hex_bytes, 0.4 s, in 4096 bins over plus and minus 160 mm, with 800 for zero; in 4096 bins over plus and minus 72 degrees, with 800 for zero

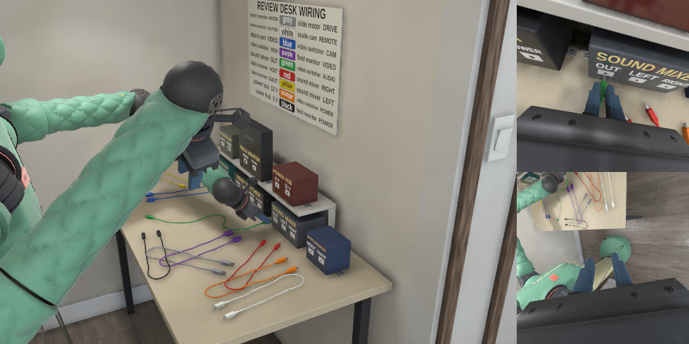R -129 344 811, -15 85 50, 51 50 -70, 30. L 14 838 1559, 64 70 32, 45 0 -89, 11. Base. Camera 890, -1 39 92, 100 1 0

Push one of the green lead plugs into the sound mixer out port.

7F97FF7FD800800800BA489A804898800800800F3F800800800
